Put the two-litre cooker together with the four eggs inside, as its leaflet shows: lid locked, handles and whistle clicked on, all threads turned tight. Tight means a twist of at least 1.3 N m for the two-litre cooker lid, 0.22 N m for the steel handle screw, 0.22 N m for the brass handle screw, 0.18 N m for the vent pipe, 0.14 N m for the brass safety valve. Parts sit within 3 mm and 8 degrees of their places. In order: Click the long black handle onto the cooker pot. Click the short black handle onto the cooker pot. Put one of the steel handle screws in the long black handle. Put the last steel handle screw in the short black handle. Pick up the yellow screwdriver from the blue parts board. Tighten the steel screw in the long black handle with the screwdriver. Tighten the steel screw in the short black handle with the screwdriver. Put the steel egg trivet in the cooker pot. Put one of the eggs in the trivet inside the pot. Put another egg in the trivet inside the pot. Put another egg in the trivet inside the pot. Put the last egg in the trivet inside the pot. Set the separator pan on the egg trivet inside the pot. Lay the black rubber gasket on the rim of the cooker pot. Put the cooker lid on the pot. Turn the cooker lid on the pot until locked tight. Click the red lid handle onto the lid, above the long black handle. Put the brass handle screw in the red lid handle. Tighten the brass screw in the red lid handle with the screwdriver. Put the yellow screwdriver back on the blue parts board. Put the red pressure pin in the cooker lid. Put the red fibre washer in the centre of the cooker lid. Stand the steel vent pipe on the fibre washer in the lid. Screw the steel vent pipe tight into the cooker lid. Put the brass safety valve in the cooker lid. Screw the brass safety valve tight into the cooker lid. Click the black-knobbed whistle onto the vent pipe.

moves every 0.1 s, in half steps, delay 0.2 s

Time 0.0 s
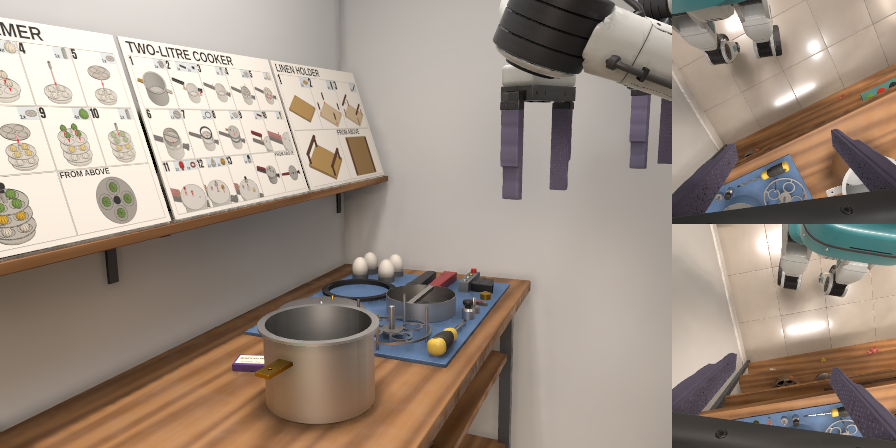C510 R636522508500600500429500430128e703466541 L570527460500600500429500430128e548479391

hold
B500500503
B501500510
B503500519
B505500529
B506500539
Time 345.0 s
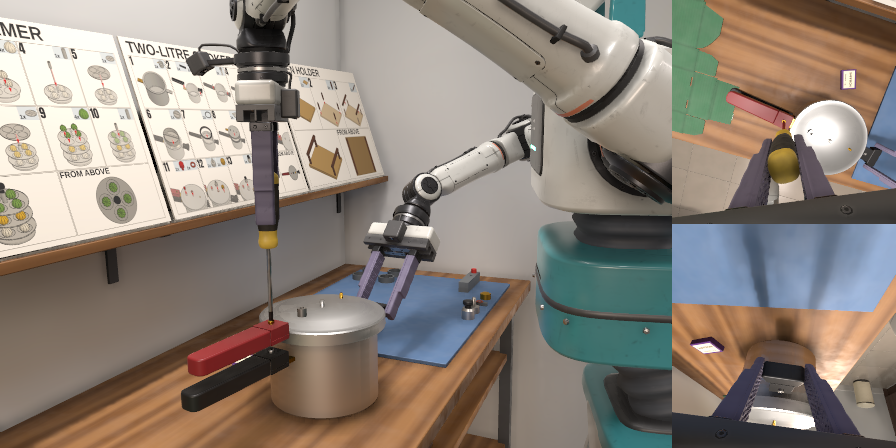C510 R512582495460571442582500443053e602510568 L476532442499600500514500599029e504463372

L498510498502616498500
L500510500500616500500
L500510500500616500500
L500510500500614498500
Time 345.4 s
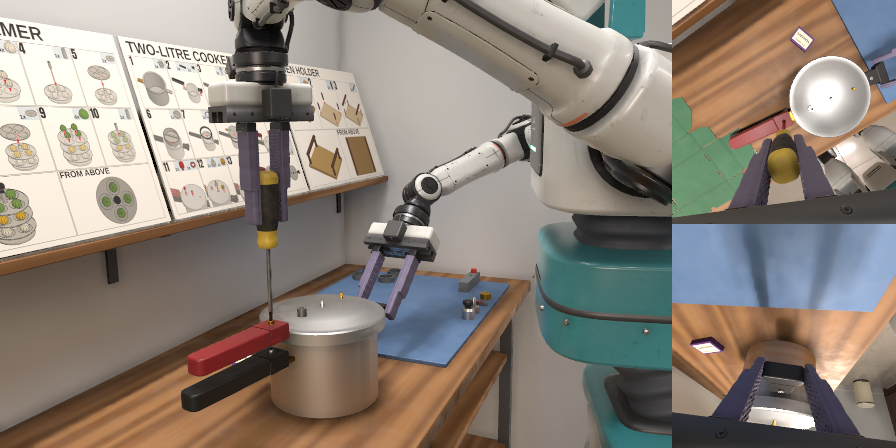C510 R512582495460571442582500443053e602510568 L475532441500600500584500554029e502467371

L498510500502614498500
L500510500500616498500e490520497
L500510500500616498500e492518497
L500510502500616500500e492520499
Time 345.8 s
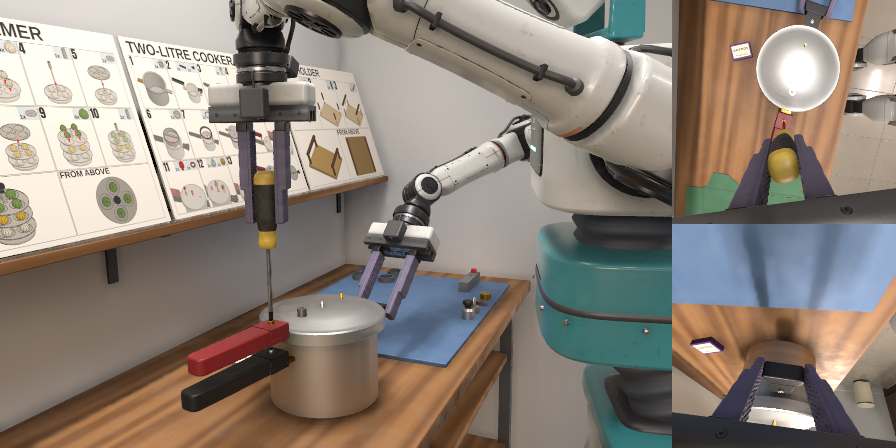C510 R512582495460571442582500443053e602510568 L475532442499600500596501471029e499472370

L500510502500616498500e492522499
L500510502500616498500
L500510500500616498500
L500510500500616498500
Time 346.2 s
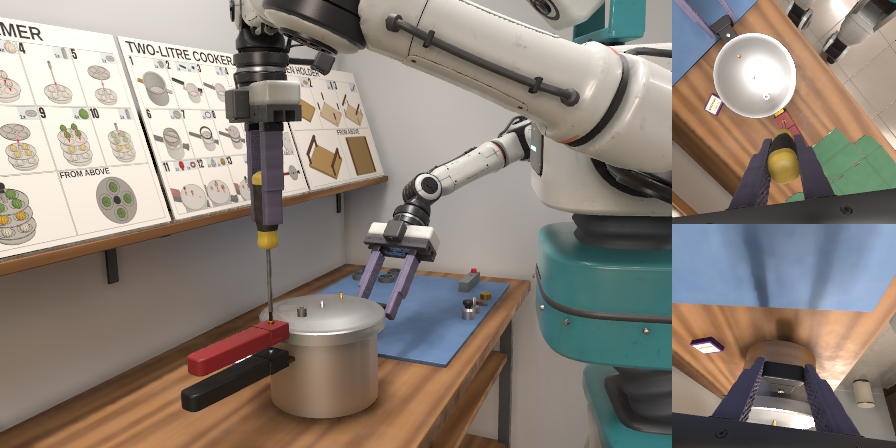C510 R512582495460571442582500443053e602510568 L475532442499600500540500408029e497476371

L500510500500614498500
L500510500500614500500e494516499
L502510500500608500500e496512499
L500510500500568498500
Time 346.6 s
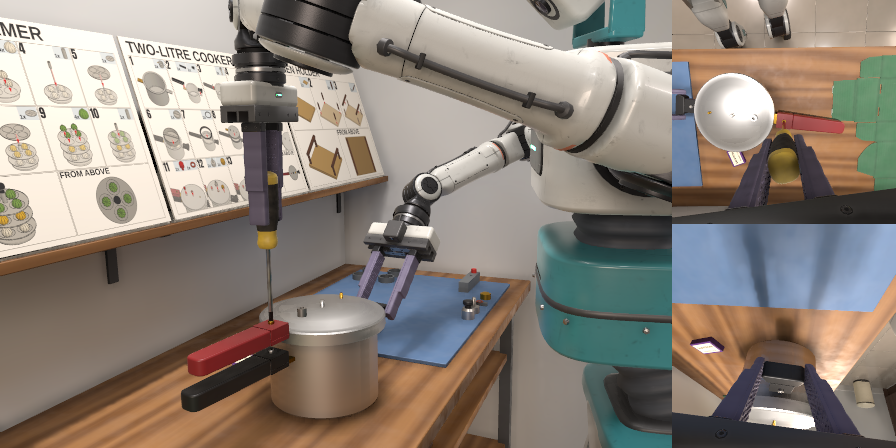C510 R512582495460571442582500443053e602510568 L475532442500600500457500410029e496480371

L500506500500524498500
L500492500500500498500
L502476500500484500500
L502472500500444500500
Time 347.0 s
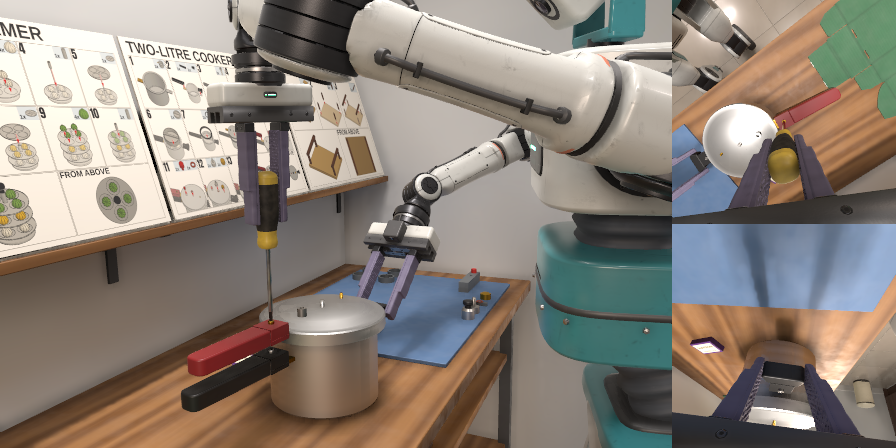C510 R512582495460571442582499443053e602510568 L475532442500600501418500442029e495481371

L500484500500406500500
L498496500500390498500
L500498500500388498500e508480499
L500500500500388500500
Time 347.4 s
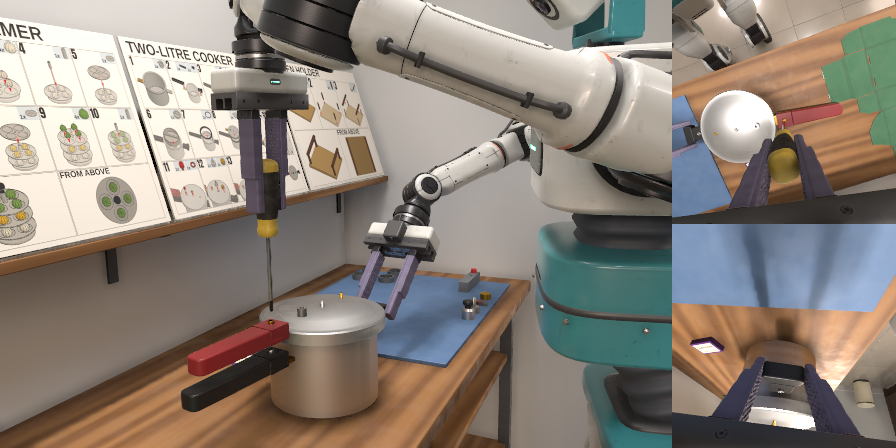C510 R512582495460571442582499443053e602510568 L475528442500600500447500415029e496478371

L500500500500388500500
L500500498502386500500
L500498498502386500500
L500498498500388500500e512478498
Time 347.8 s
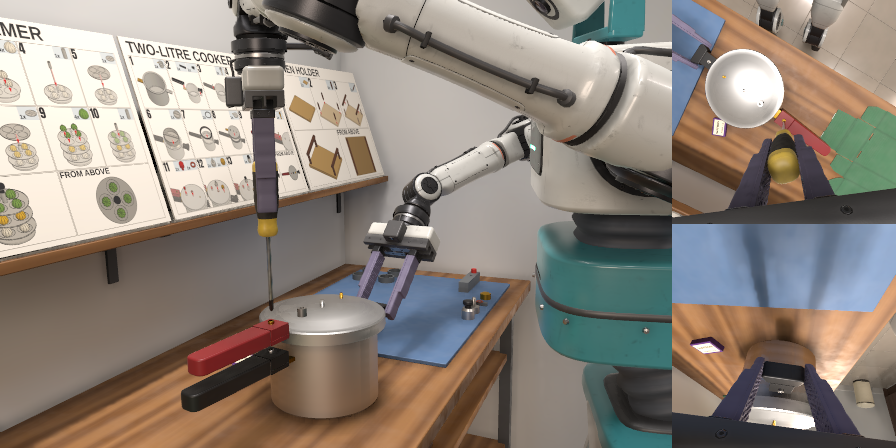C510 R512582495460571442582499443053e602510568 L475528442500600500528500404029e498474371

L500500502500388498500
L500500502500386500500
L500500500500386500500
L502500498500386500500e512476500
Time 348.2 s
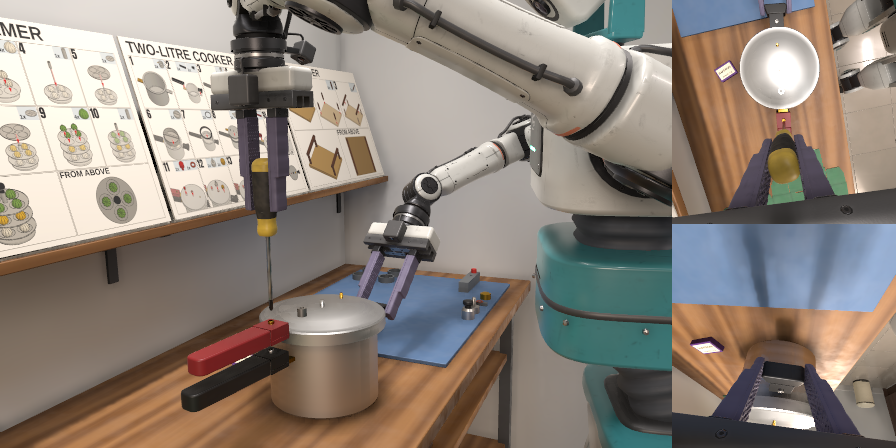C510 R512582495460571442582500443053e603510568 L475528442500600500591500459029e500471371

L500498500500386500500
L502498500500388500500
L500500500500388500500
L500500500500386500500e517474506
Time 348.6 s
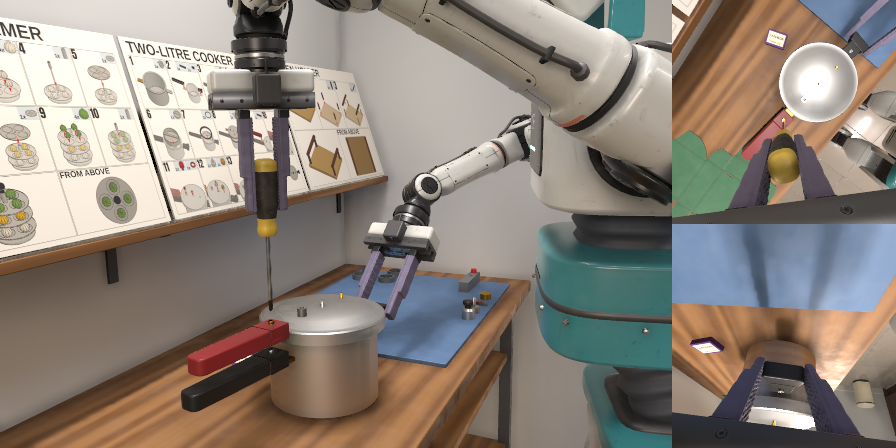C510 R512582495460571442582500443053e602510568 L475528442500600500591500542029e502466371

L500500502500386500500
L500500502500388500500
L500500500500388500500
L500500500500386500500e519474509
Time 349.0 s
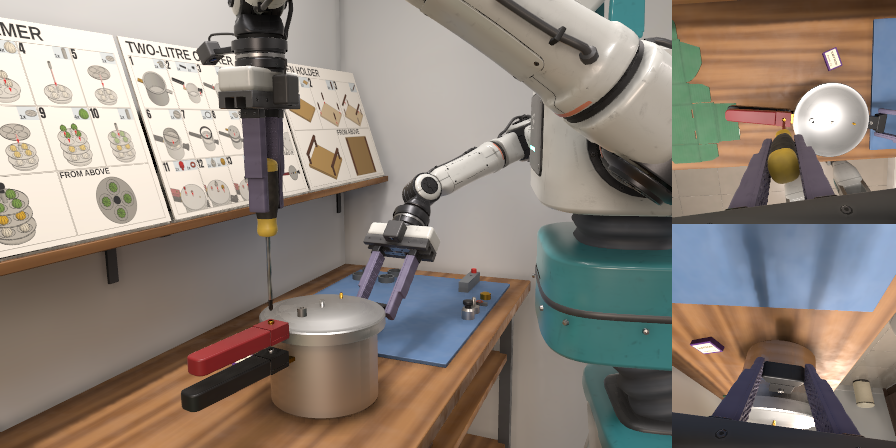C510 R512582495460571442582500443053e603510568 L476528442500600500528500596029e505461372

L500498500500394500500
L500498500500434500500
hold
L500500500500496500500
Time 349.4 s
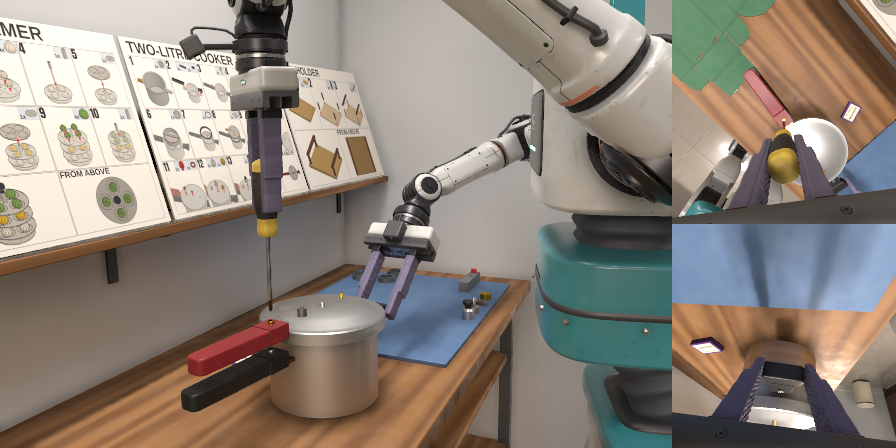C510 R512582495460571442582499443053e602510568 L475528442500600500447499585029e509456374

hold
hold
L498502500
L498504500
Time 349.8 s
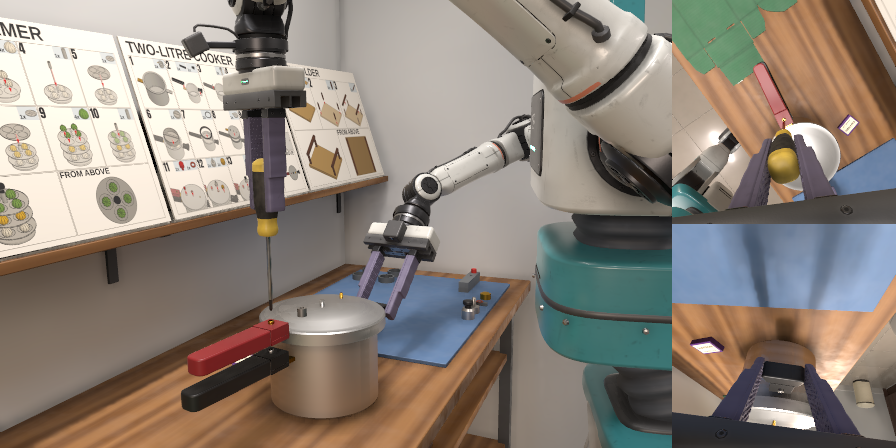C510 R512582495460571442582499443053e603510568 L476528442500600500439499579029e510456375

L498510500
L500514500
L500518500
L500518500
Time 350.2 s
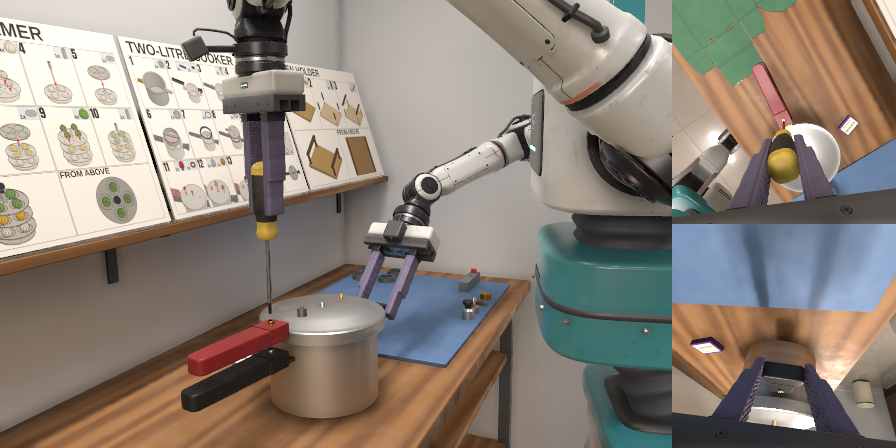C510 R512582495460571442582499443053e603510568 L475529442500600500439499579029e509456375

L500514500
L500510500
hold
hold
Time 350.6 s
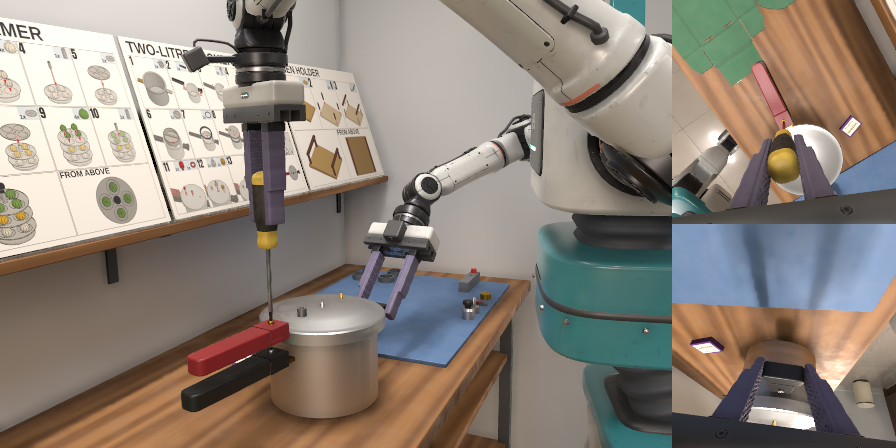C510 R512582495460571442582500443053e602510568 L475532442500600500439500579029e508457375

L498508500500548498500
L498508500500596498500
L500508500500614500500e483524490
L500508500502614500500e484522488
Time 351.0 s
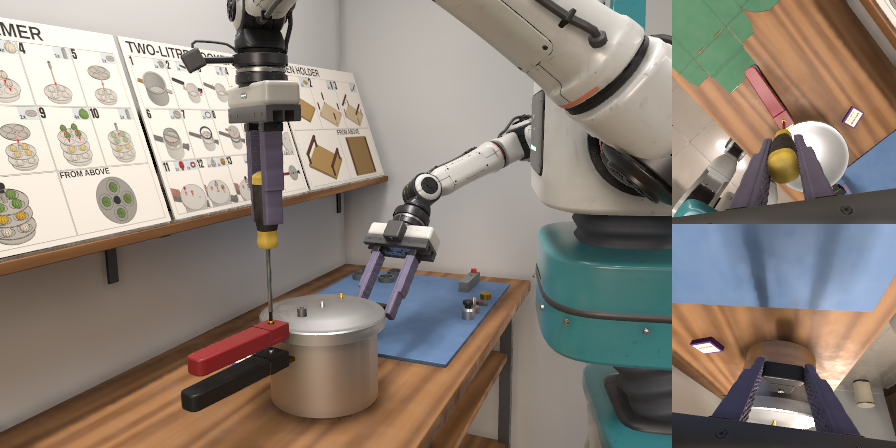C510 R512582495460571442582500443053e602510568 L475532442500600500459500591029e508458374

L500508498502616500500e482524488
L498508500502616500500e483526490
L498508500500616500500e483528492
L498508500500616500500e485528492
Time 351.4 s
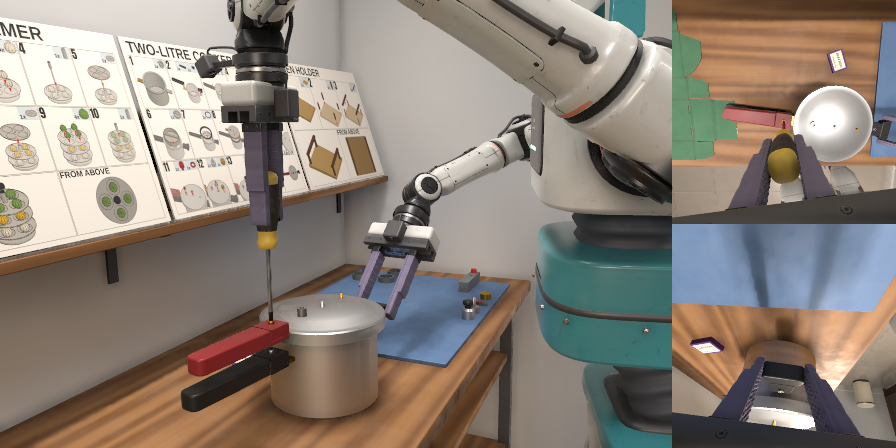C510 R512582495460571442582500443053e602510568 L475532442500600500543500590029e504463373

L498508498502616500500e485526492
L498508500502616498500e487526492
L498508500502616500500e487524496
L498508500500616500500e487524496
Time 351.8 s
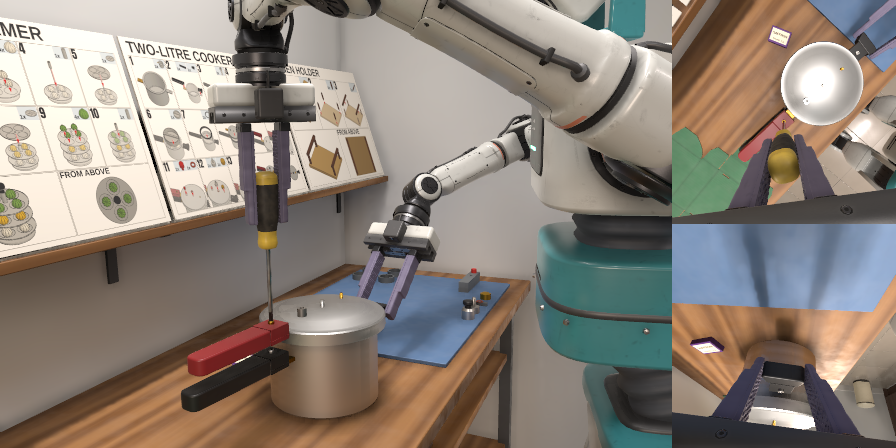C510 R512582495460571442582500443053e602510568 L475532442500600500596500526029e501468371

L498508500502616500500e487524496
L498508500502616498500e490522497
L500508502500616500500
L500508502500616500500
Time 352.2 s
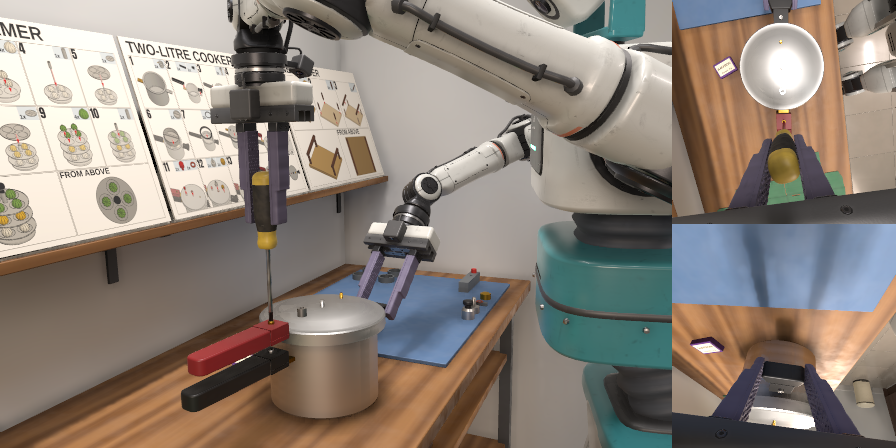C510 R512582495460571442582500443053e602510568 L475532442500600500583500444029e499472371

L500508502500616500500
L498508500502616498500
L498508500502616498500e494518497
L500508502500616498500e496514499
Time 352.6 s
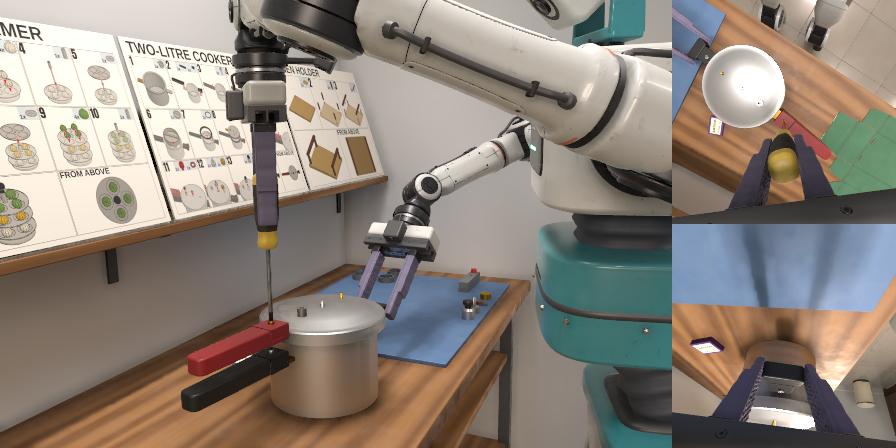C510 R512582495460571442582500443053e602510568 L475532442500600500511500401029e497476371

L502508502500616500500
L502508502500608500500
L500508500500568500500
L500506500
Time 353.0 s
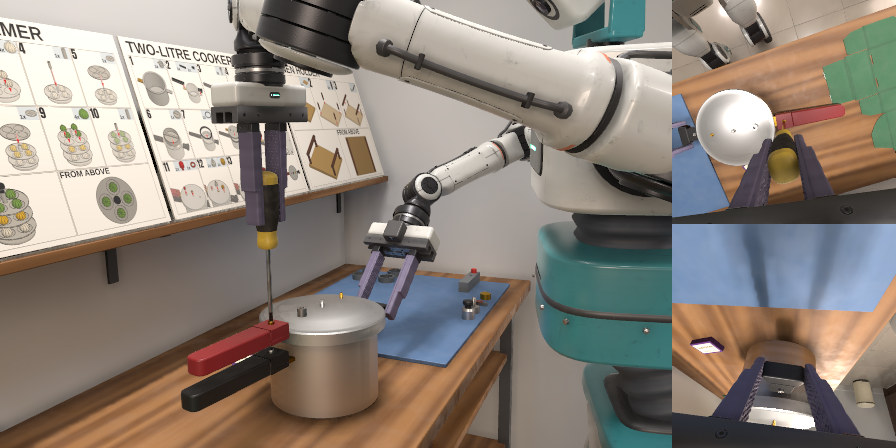C510 R512582495460571442582500443053e602510568 L475532442500600500432500427029e496479371

L500490500500500498500
L500474500500484498500
L500470500500450500500
L500484500500416502500
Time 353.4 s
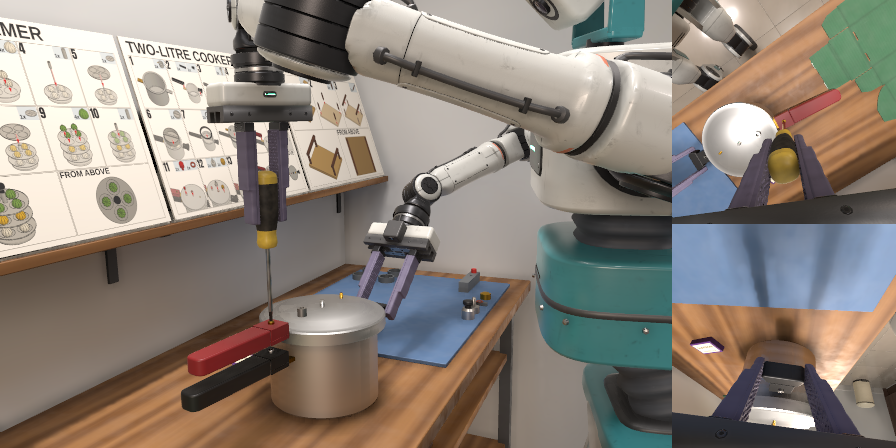C510 R512582495460571442582499443053e603510568 L475531442501600500421500439029e495481372

L500496498500400500500e508480497
L500500498500396500500
L498500500500396500500
L500500500500396500500
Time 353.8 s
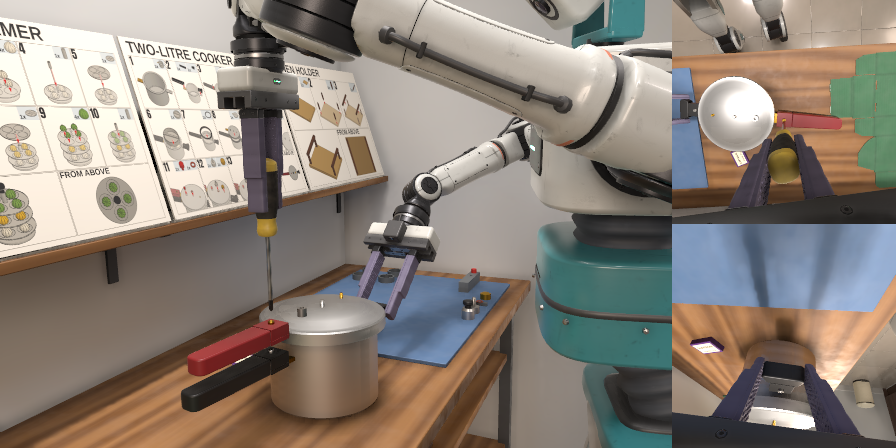C510 R512582495460571442582500443053e603510568 L475528442500600500472500404029e497477372

L500500500502396500500
L500498500502404500500e508482497
L500498498500440500500
hold
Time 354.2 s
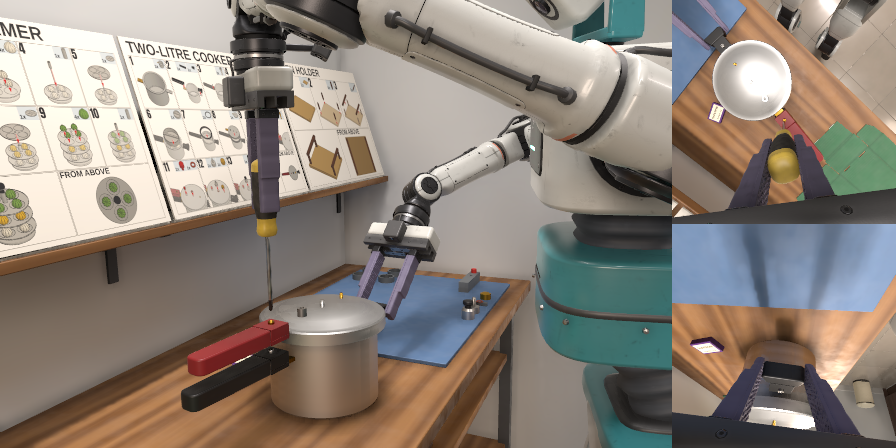C510 R512582495460571442582500443053e603510568 L475528442500600500547500412029e498474372

L500500500500498500500
hold
hold
L500502500
L500506500500498500500
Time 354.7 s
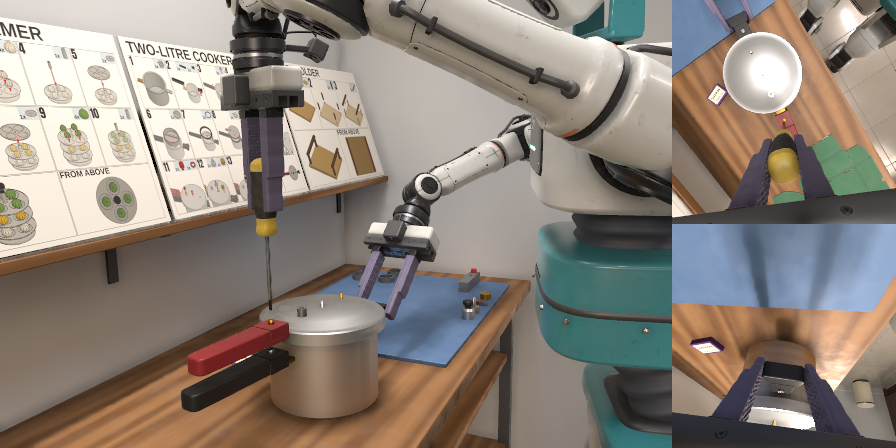C510 R512582495460571442582499443053e602510568 L475528442500600500562500421029e499472371

L498510498
L498514498
L500518500
L500518500
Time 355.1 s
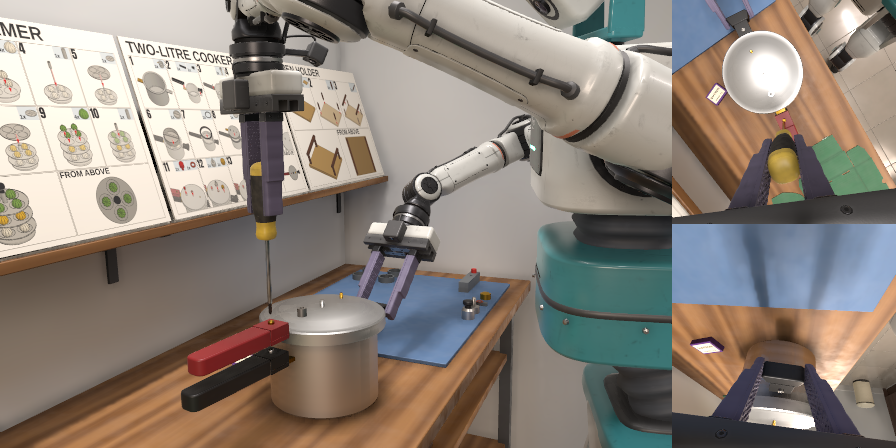C510 R512582495460571442582500443053e602510568 L475529442500600500563500422029e499473371

L500514500
L500510500
L500510500
hold
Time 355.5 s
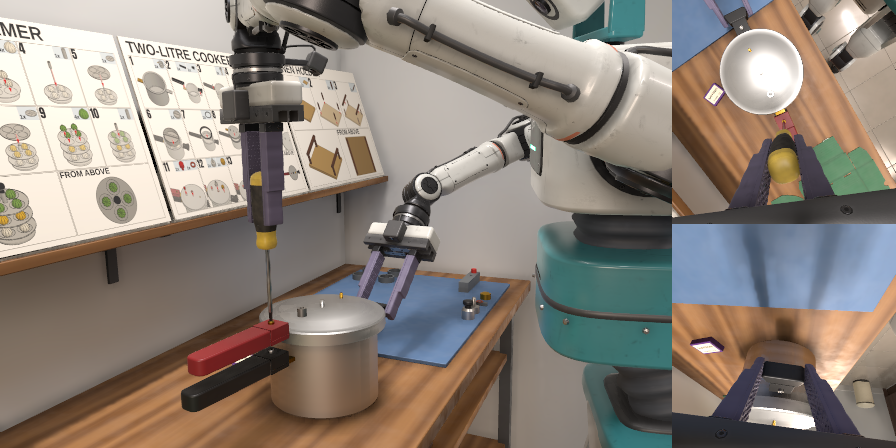C510 R512582495460571442582500443053e602510568 L475532442500600500563500422029e498474371

hold
L498510500500524500500
L498510500500546500500
L498510500500534500500
L498510500500514500500
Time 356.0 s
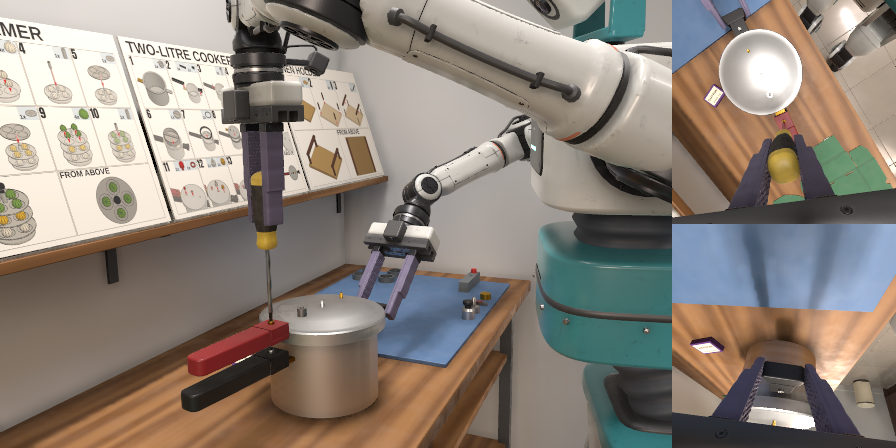C510 R512582495460571442582500443053e602510568 L475532442500600500557500418029e498474371

hold
hold
L500510500498506500500
L500510500498510500500
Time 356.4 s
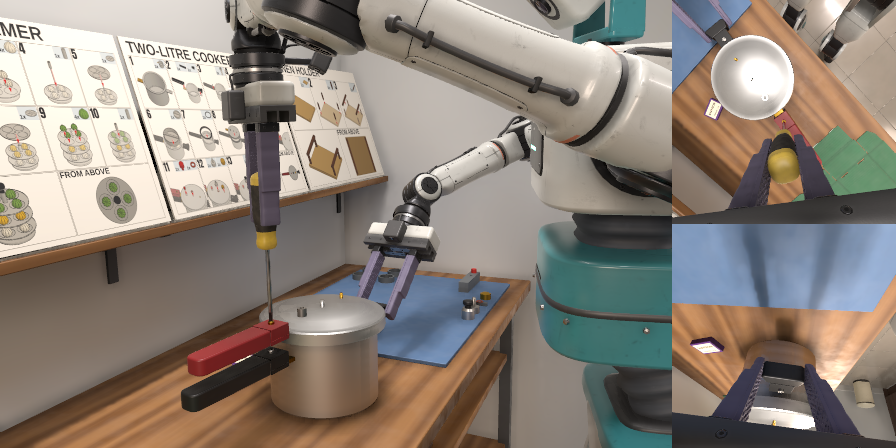C510 R512582495460571442582500443053e602510568 L475532442501600500545500411029e497475371

L500510500500512500500
L500510500500512500500
L498510500500512500500
L498510500500512500500
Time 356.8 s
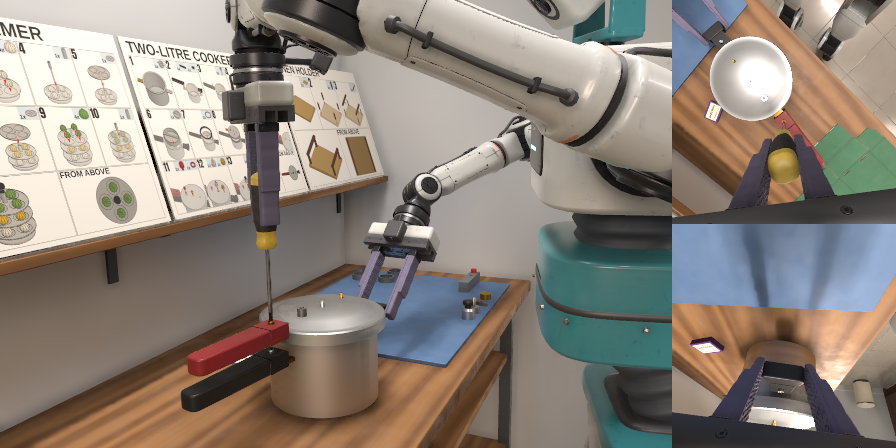C510 R512582495460571442582500443053e602510568 L475532442500600500541500409029e497476371

L500510500500514500500
L500510500500514500500
L500510500498512500500
L500510500498512500500
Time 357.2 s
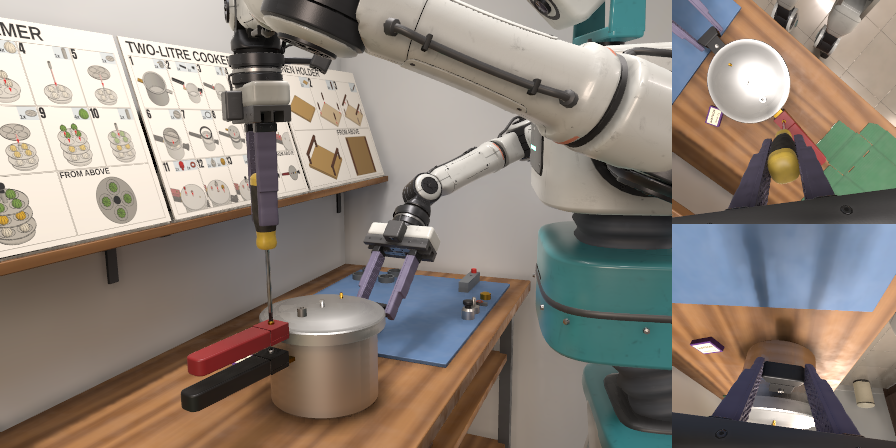C510 R512582495460571442582500443053e602510568 L475532442501600500535500406029e497476371

L500510500500514500500
L500510500500514500500
L500510500500512500500
L500510500498512500500
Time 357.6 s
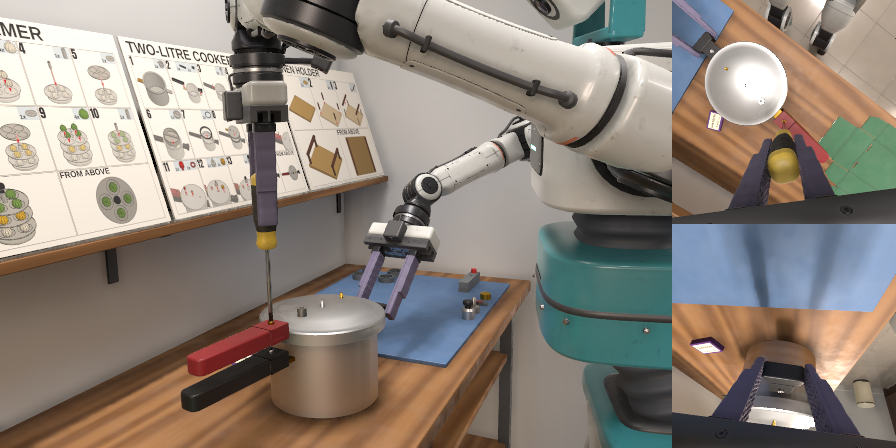C510 R512582495460571442582500443053e602510568 L475532442500600500528500404029e497476371

L500510500498516500500
L498500500500500500500
hold
hold
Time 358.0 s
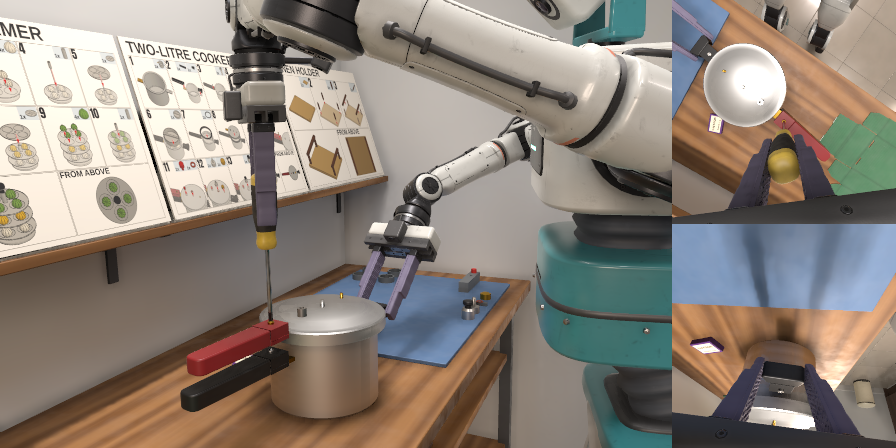C510 R513582495460571442582500442053e603510568 L475532442500600500524500403029e497476371

hold
hold
L500504500500504500500
L502508500500508502500
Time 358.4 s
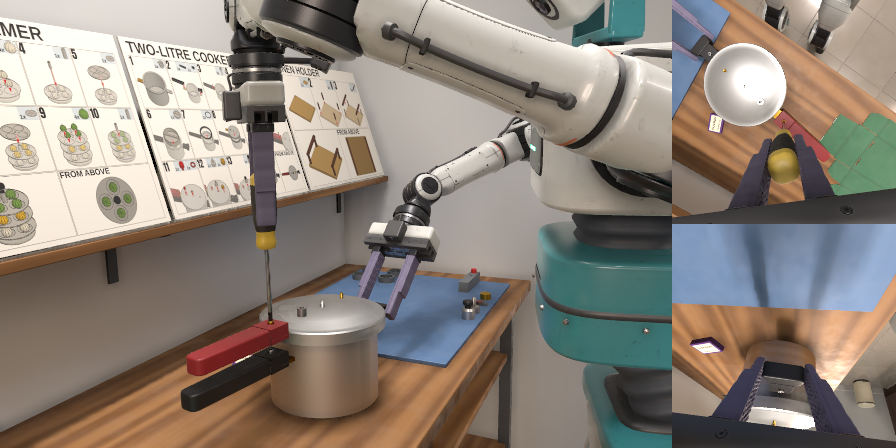C510 R512582495460571442582500443053e603510568 L474532442501600500525500403029e497477371

L502510500498510502500
L498500500500500500500
hold
hold
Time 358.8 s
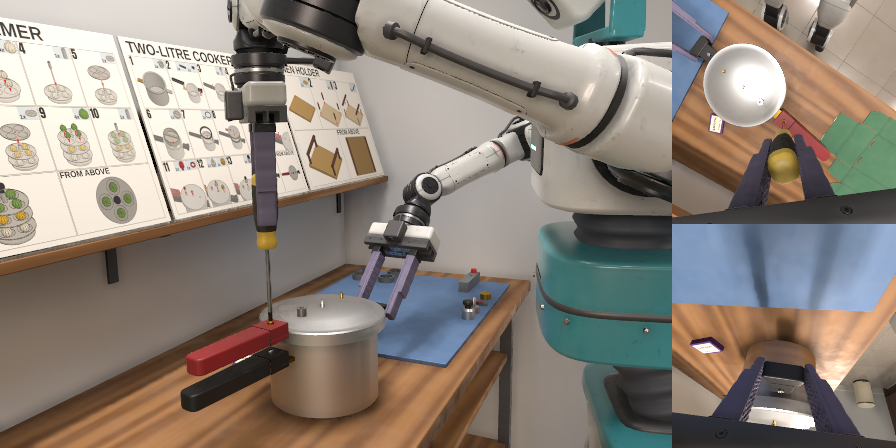C510 R513582495460571442582500442053e602510568 L475532442500600500524500403029e497476371

L500500500
hold
R500500500500500500522
L500496500
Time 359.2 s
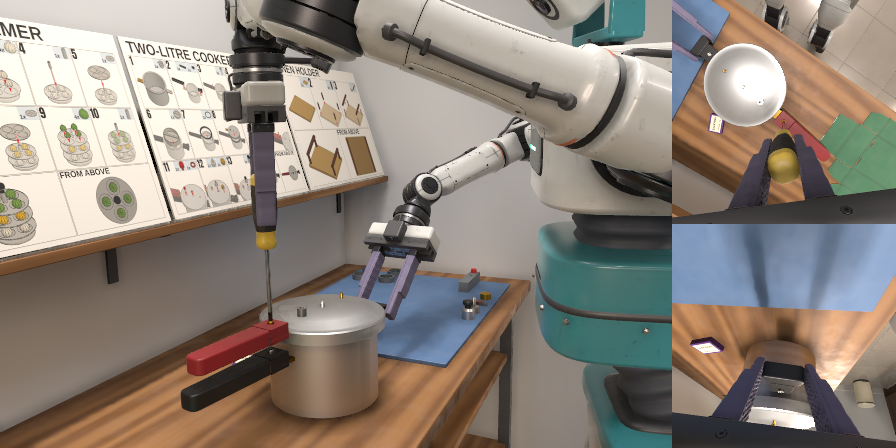C510 R512582495460571442582500443053e603510568 L475532442500600501525501403029e497477371

L500488500
L500476500
L500462500
L500460498
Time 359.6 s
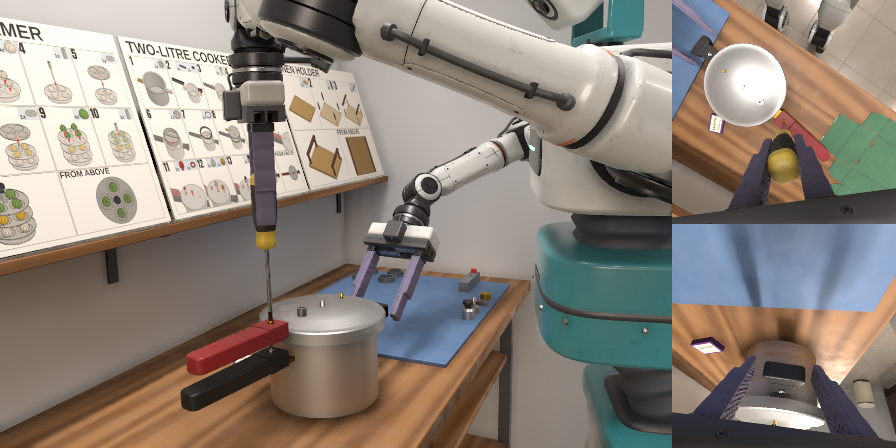C510 R512582495460571442582499442075e603510568 L475532442501600501525501403029e497477370

L502476500
L500488500
hold
L500500500
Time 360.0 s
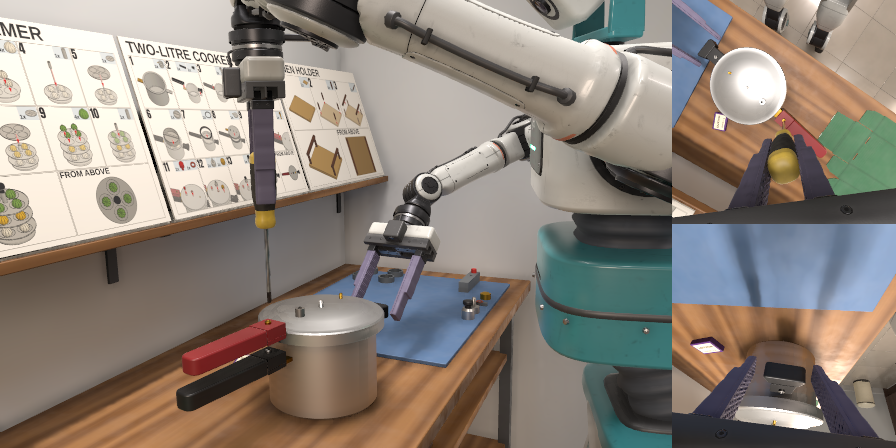C510 R512582495460571442582500442075e603510568 L475525442500600501524501403029e498474372

hold
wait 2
R505492507 L510500503508504501500
R510480515 L521500507518512501500
R515462520 L542502512535522503500
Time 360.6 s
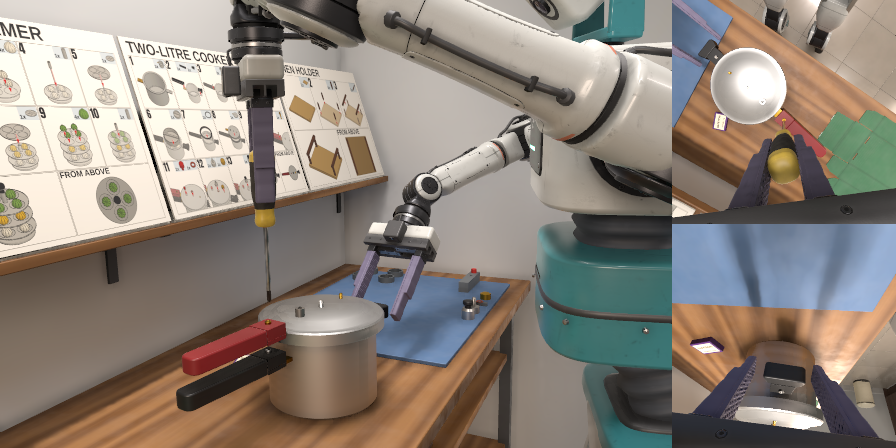C510 R512582495460571442582499443075e603510568 L475525442500600501524501403029e498474372

R519446522500498500500 L561502520549532503500
R513428508500494500500 L582500523563540501500
R504414485500492500470 L592498524568544499500e518578382
R492408457500486498500 L584500521562540495500e524576400
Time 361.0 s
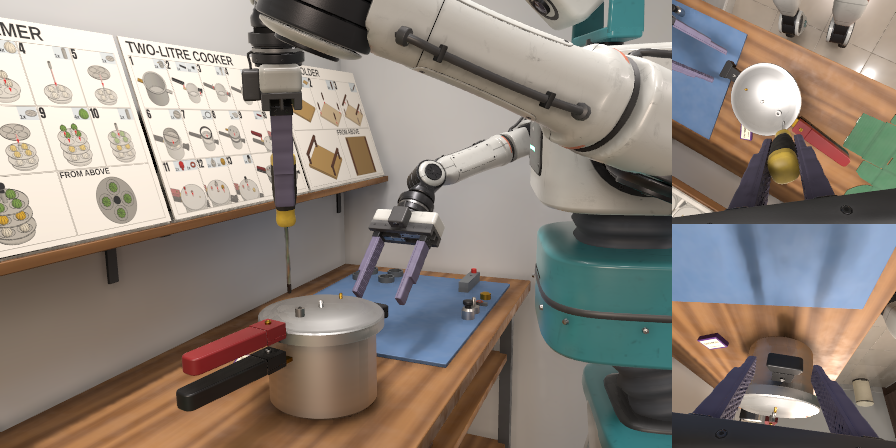C510 R515574499460571442582500443075e610508567 L483525445499597525508525403029e498479356

R485404435500482498500 L569504517550534493500
R480404426500480500500 L546508512533522493500
R479406422498480500500 L525510505518512496500
R479406422498480500500e408466491 L510506501508506497500
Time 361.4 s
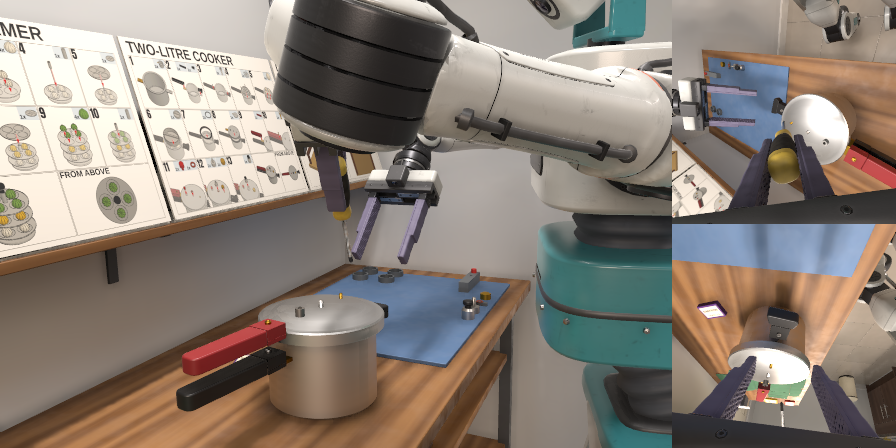C510 R515554492466571439587499451075e604506568 L501526449513577563484564425029e502495335

R479406424498480500500 L502502502
R482414430498480500500
R485426437498484500500
R490448457498490502500
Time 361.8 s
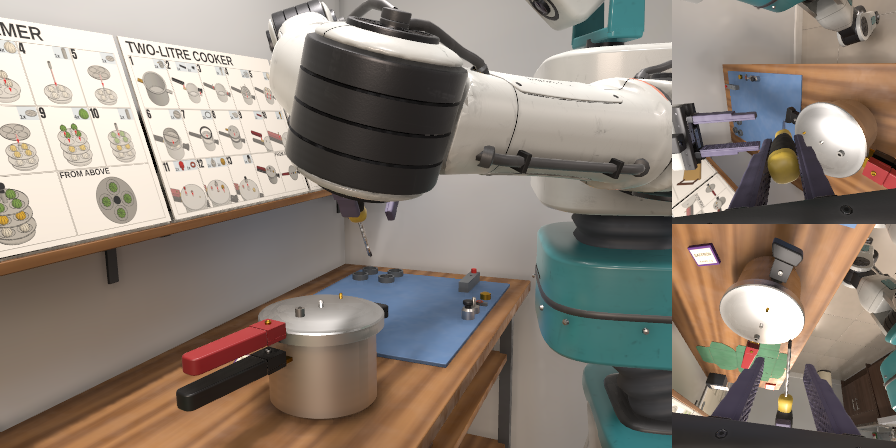C510 R510533475476571434594499465045e584499566 L504527450519571568481571432029e504499332

R494468475498494502500
R498486488498496500500
R497494496
hold
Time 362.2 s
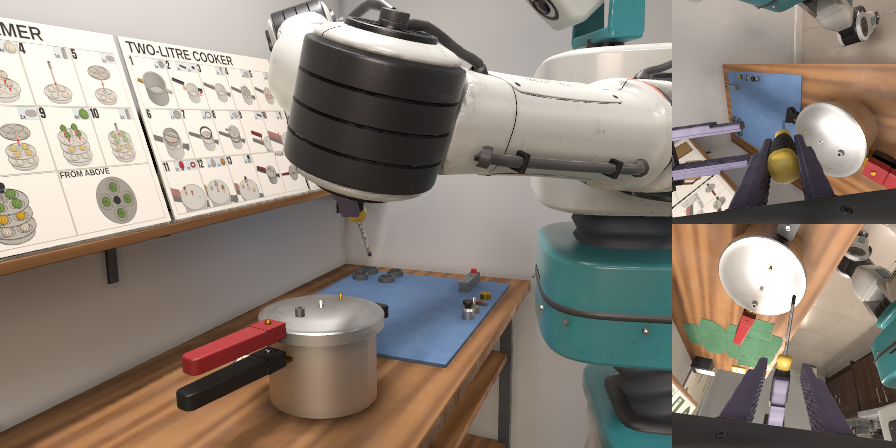C510 R508521465482571432596499473045e572494562 L504527450519571568481571432029e504499332

hold
R499506494
R498514488
R495524478
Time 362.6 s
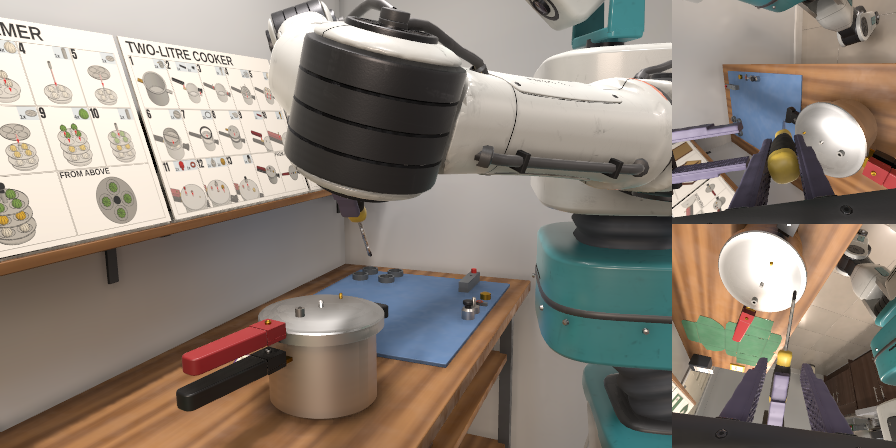C510 R508521464482571431597499474045e571494561 L504527450519571568481571432029e504499332

R494530471e483498492
R493534467
R493532467
R494530471
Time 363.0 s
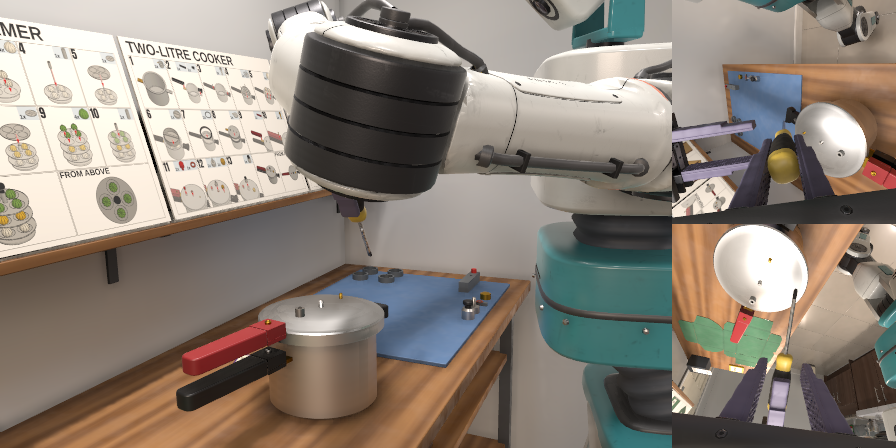C510 R507525460482571431597499474045e568494560 L504527450519571568481571432029e504499332

R493524477
R496516484
R497510490
hold
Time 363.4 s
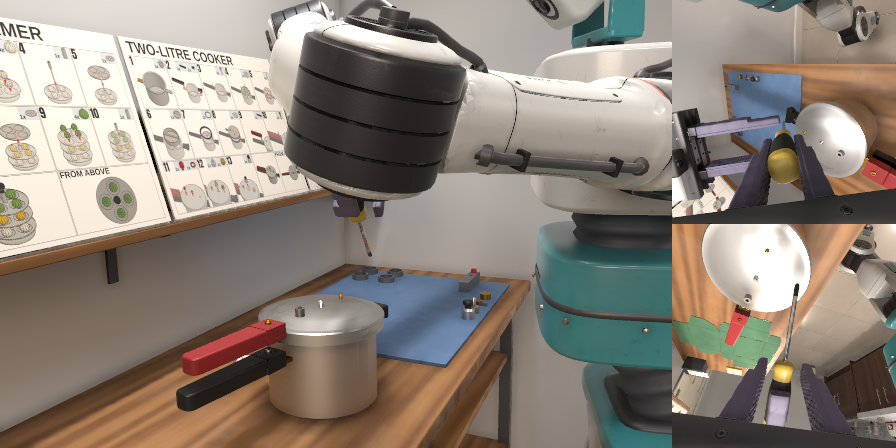C510 R505532453482571431597499474045e564495558 L504527450519571568481571432029e504499332

hold
R500500500500500500460
R500500500500500500460
R500500500500500500460
hold
